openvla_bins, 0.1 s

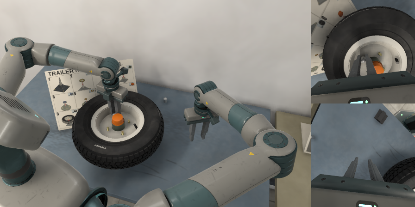R 176 140 1157, -1 70 72, -98 15 -16, 39. L -181 44 1243, 0 69 73, 88 35 -33, 18. Base. Camera 1086, 1 -69 -72

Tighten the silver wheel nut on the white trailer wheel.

128 128 128 128 128 128 79 127 128 128 128 128 127 66 128 128 128
